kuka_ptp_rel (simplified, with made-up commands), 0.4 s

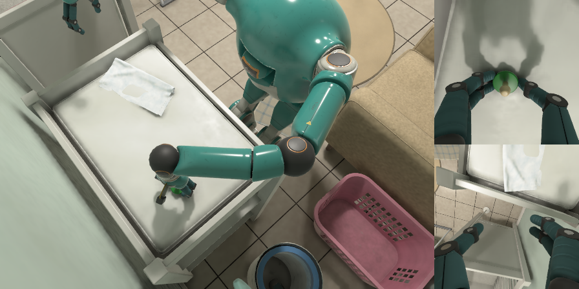R joints 140 92 -96 82 110 -105 -1, 499 -429 1080, 0 0 -100, 93 36 0, 80, tips 0 -49 146, 12 48 147, -12 48 147. L joints 121 51 -88 72 -75 87 -18, 610 147 920, -1 0 -100, 45 -90 0, 37, tips 0 27 145, 12 -27 147, -12 -28 147. Torso joints 393. Camera 686 422 1837, -26 -30 -92, -76 65 0

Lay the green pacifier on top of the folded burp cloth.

L: PTP_REL {A1 3.26, A2 -0.44, A3 1.34, A4 -1.14, A5 1.50, A6 3.89, A7 0.49}
L: GRIP(22.0)
L: SET_thumb({thumb_x 0.0, thumb_y -0.9, thumb_z -0.2})
L: SET_index({index_x 0.0, index_y 2.3, index_z -0.3})
L: SET_middle({middle_x 0.0, middle_y 1.3, middle_z -0.9})
